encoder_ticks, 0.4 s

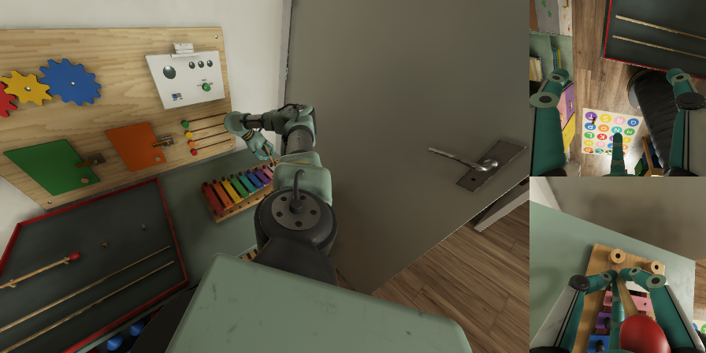R joints 88 89 -103 74 106 -121 -98, 218 -773 104, -48 -38 -79, -60 80 -2, 5, tips 0 -9 146, 11 5 146, -9 5 146. L joints 113 19 -104 70 -105 113 -78, 578 117 290, 0 0 -100, 0 -100 0, 142, tips 0 82 147, 71 -41 147, -71 -41 147. Torso joints 247. Base. Head -75 41. Camera 48 -84 591, 20 -72 -66, -96 -27 0
3046,3060,873,2889,3257,666,932,5,0,-9,146,11,5,146,-9,5,146,3337,2265,867,2842,859,3331,1156,142,0,82,147,71,-41,147,-71,-41,147,247,0,0,2048,1200,2519

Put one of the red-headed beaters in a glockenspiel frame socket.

3118,3156,960,2855,3309,696,764,0,0,1,140,-3,-2,138,4,-2,138,3337,2264,867,2840,859,3331,1155,142,0,82,147,71,-41,147,-71,-41,147,247,0,0,2048,1201,2520
